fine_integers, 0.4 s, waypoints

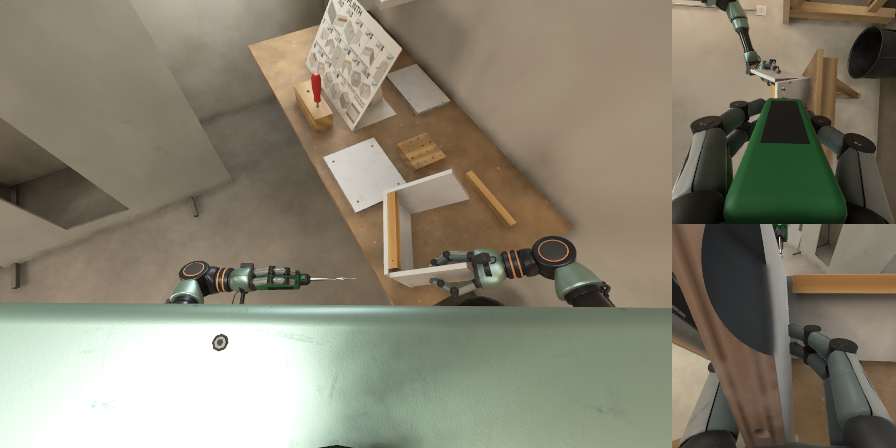R 287 -238 123, -1 83 -56, 100 2 1, 5, tips 0 -12 145, 12 10 146, -12 11 146. L 277 109 101, 0 -100 -1, 0 1 -100, 35, tips 0 26 145, 12 -26 146, -12 -26 146. Base. Camera 111 0 786, 43 0 -90, 1 -100 0
28702,-23809,12300,-16154,-16562,-8689,536,0,-1189,14478,1151,1038,14611,-1152,1074,14618,27691,10943,10110,1,-22288,22107,3486,0,2585,14471,1151,-2639,14595,-1151,-2584,14577,0,0,0

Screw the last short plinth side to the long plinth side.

28571,-22074,10472,-14255,-14621,-10177,0,0,2008,12463,1151,-1558,13211,-1152,-1654,13126,27792,10947,10132,-140,-22363,21992,2032,0,-1632,12160,1151,542,13386,-1151,1106,12690,-7,-22,12
